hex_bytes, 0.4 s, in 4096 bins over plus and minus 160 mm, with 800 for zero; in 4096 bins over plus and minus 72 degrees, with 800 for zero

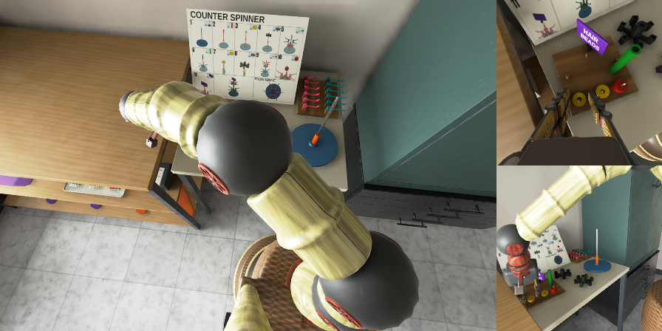R -208 694 462, 23 90 36, 85 0 -53, 40. Base. Camera 737, 0 91 42, 100 0 0

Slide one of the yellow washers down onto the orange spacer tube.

7EC7FA82C800800800B1D800800800
